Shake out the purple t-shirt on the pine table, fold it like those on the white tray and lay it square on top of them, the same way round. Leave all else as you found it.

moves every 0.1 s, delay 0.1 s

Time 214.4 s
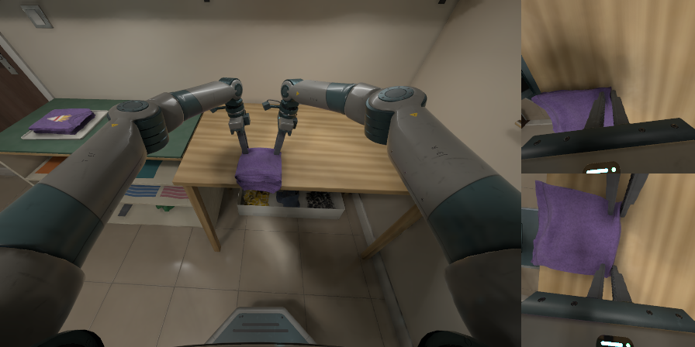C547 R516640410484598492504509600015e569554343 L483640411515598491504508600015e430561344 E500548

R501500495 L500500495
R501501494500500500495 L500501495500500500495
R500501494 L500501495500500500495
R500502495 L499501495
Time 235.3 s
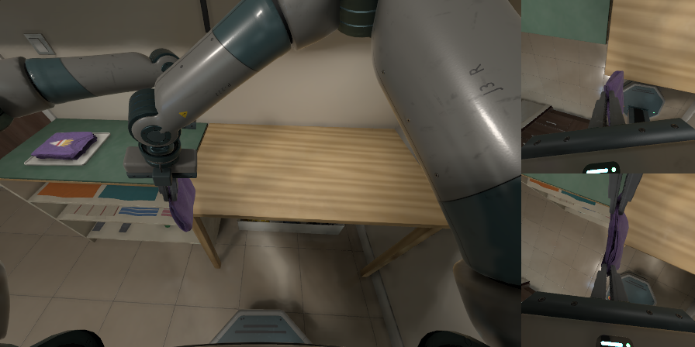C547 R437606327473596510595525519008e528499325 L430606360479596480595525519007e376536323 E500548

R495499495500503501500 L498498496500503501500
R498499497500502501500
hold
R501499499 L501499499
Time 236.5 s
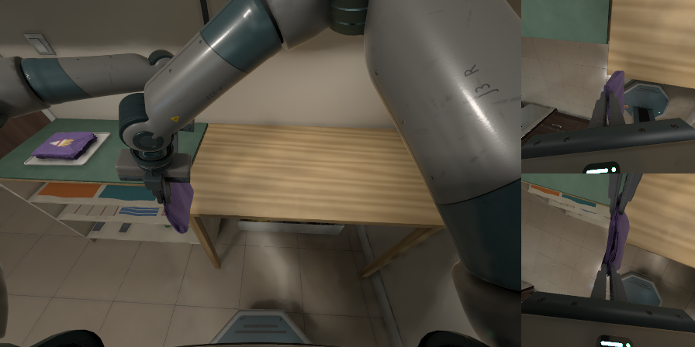C547 R435606326472595511595526516008e527498324 L429606359477595481595526516007e376535323 E500548

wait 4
B500502500
B501505499
B503510499
R500499499 B504514499
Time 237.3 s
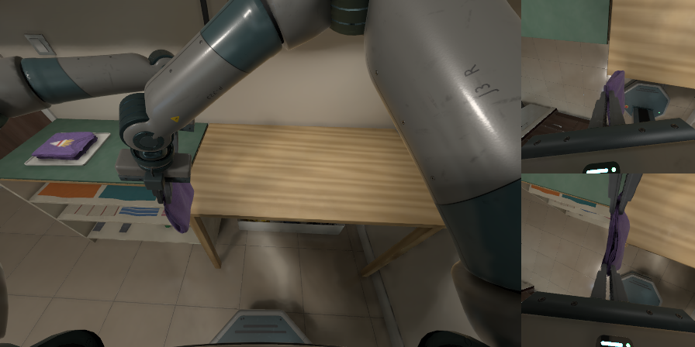C547 R435606326472595511595526516008e525498325 L429606359477595481595526516007e374535323 E500548

B505519498
B506523497
B507528497
B507532497
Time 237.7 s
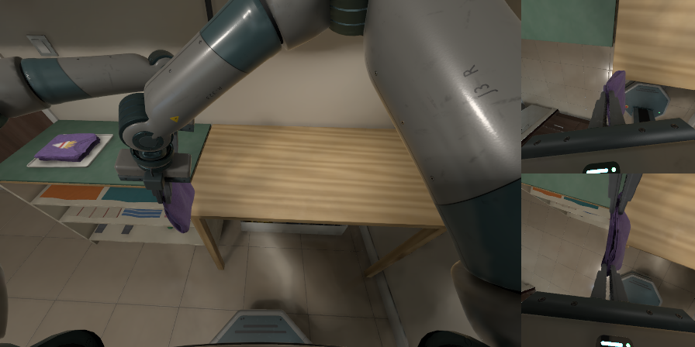C547 R435606326472595511595526516008e525498325 L429606359477595480595526516007e374536323 E500548

B508536496
B510539496
L501499499 B511543496
B512547495
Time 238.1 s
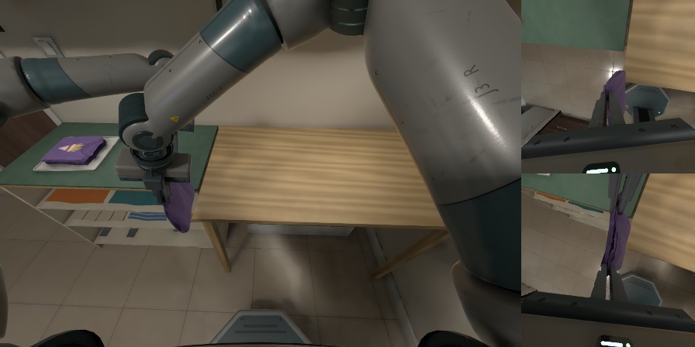C547 R435606326472595511595526516008e524498325 L429606359477595481595526516007e373535324 E500548

B512550495
B513553495
B514555494
B515558493
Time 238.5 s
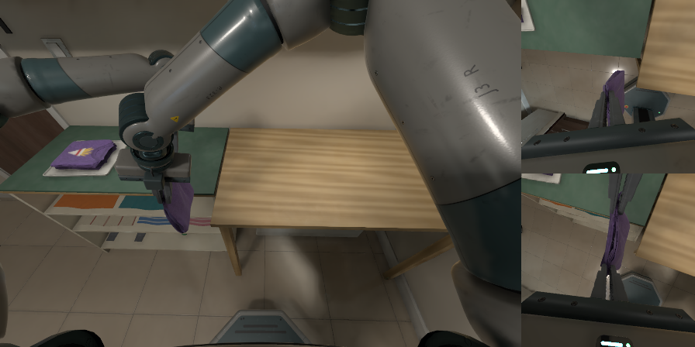C547 R435606326472595511595526516008e524498325 L429606359477595481595526516007e373535324 E500548

B515561494
B516563494
B516565493
B517566493
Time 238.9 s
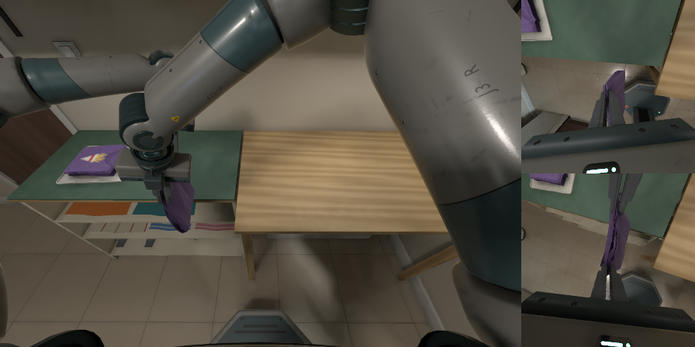C547 R435606326472595511595526516008e523498325 L429606359477595481595526516007e372535324 E500548

B517568493
B517569493
B517569493
B518569493
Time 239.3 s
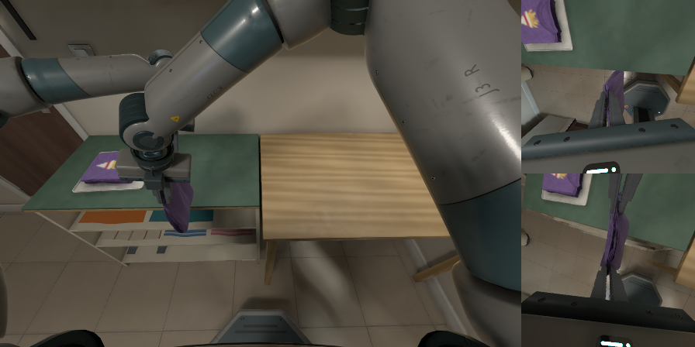C547 R435606326472595511595526516008e527498324 L429606359477595481595526516007e376535323 E500548

B518570493
B517570492
B517569492
B517569493
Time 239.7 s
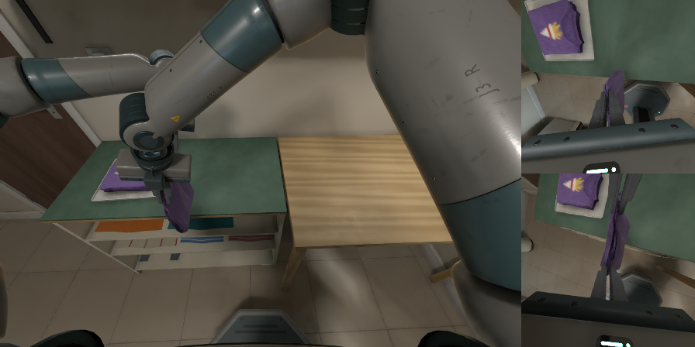C547 R435606326472595511595526516008e524498325 L429606359477595480595526516007e373535324 E500548

B517568493
B517566493
B516564494
B516562494
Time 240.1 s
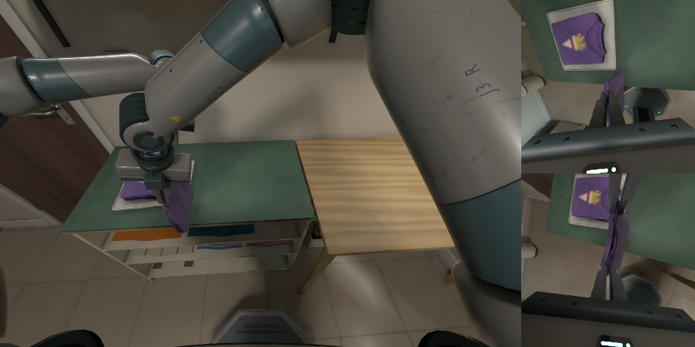C547 R435606326472595511595526516008e524498325 L429606359477595481595526516007e373535324 E500548

B515560493
B515558494
B514556494
B513553495
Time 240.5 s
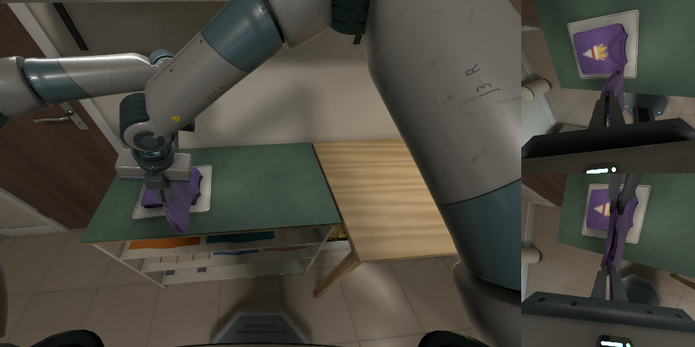C547 R435606326472595511595526516008e525498325 L429606359477595481595526516007e373535324 E500548

B512549495
B511546495
B510542495
B510539496
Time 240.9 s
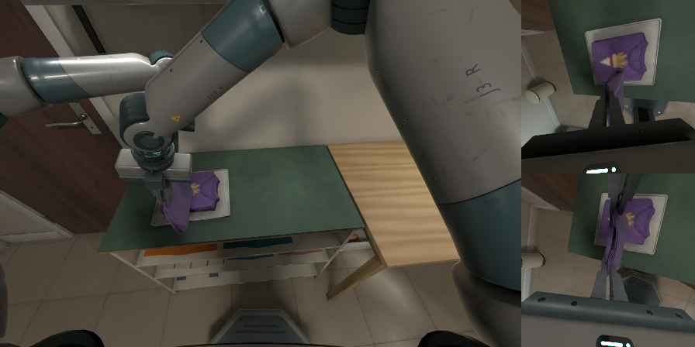C547 R435606325472595511595526516008e526498325 L430606359477595480595526516007e374535324 E500548

B509535497
B508531497
B506526497
B505522497
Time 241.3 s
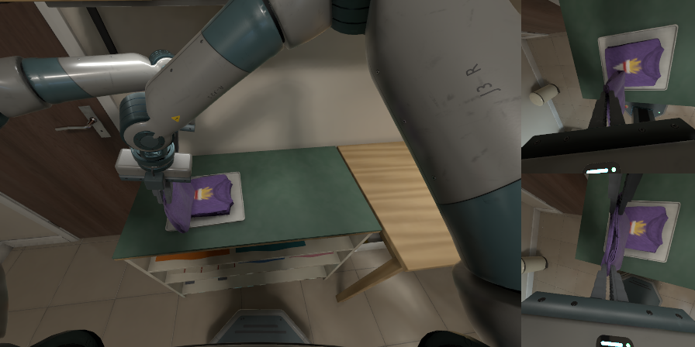C547 R435606326472595511595526516008e527498324 L430606359477595480595526516007e375535323 E500548

B504518498
B504514499
B503510499
hold
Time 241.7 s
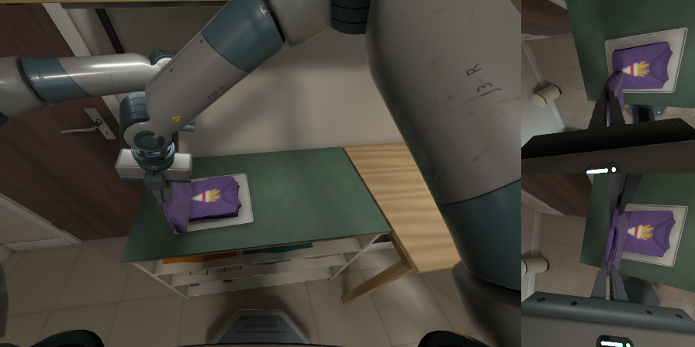C547 R435606326472595511595526516008e527498324 L430606359477595481595526516007e376535323 E500548

hold
hold
hold
hold
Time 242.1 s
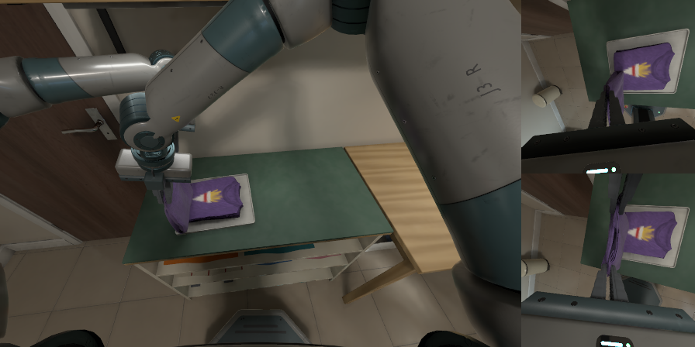C547 R435606325472595511595526516008e527498324 L429606359477595480595526516007e376535323 E500548

hold
hold
hold
hold
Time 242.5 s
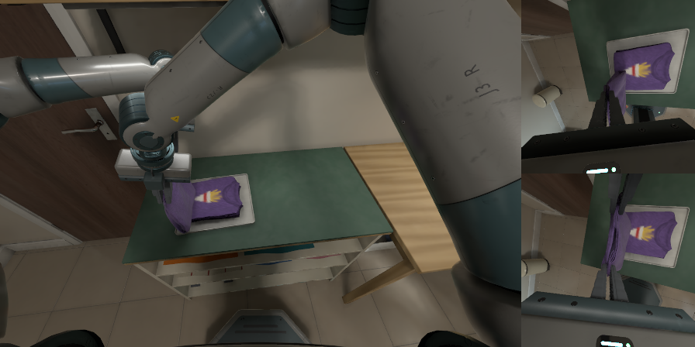C547 R435606326472595511595526516008e527498324 L429606359477595480595526516007e376535323 E500548

hold
hold
hold
hold
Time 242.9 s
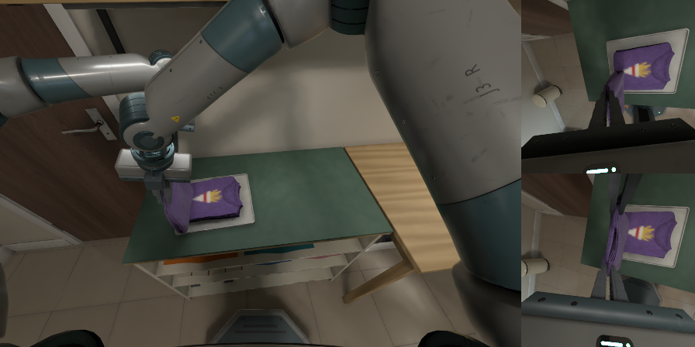C547 R435606326472595511595526516008e527498324 L429606359477595481595526516007e376535323 E500548

hold
hold
hold
hold
